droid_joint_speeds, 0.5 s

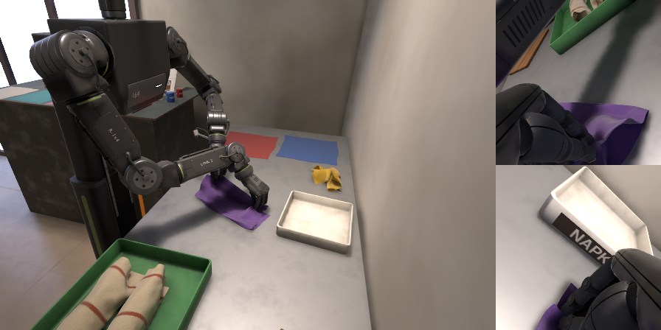R joints 19 -1 -54 80 -21 -76 68, 467 41 813, 1 0 -100, 98 -20 1, 0, tips 13 28 104, 18 37 104, 6 38 105, -10 38 103, -23 40 92. L joints 13 53 -62 128 39 -45 -6, 289 81 872, 2 -5 -100, -34 94 -5, 0, tips 13 -34 106, 18 -45 106, 5 -44 107, -10 -38 103, -23 -40 92. Torso joints 830. Base. Camera 613 -721 1383, -21 85 -48, 97 26 3

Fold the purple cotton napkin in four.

[-0.01, 0.05, 0.02, 0.17, 0.02, -0.10, -0.06, 1.00, 0.000, 0.000, 0.000, 0.000, 0.000, 0.000, 0.000, 0.000, 0.000, 0.000, 0.000, 0.000, 0.000, 0.000, 0.000, 0.00, 0.01, 0.00, 0.01, 0.01, 0.00, 0.00, 1.00, 0.000, 0.000, 0.000, 0.000, 0.000, 0.000, 0.000, 0.000, 0.000, 0.000, 0.000, 0.000, 0.000, 0.000, 0.000, 0.000, 0.000, 0.000, 0.000]
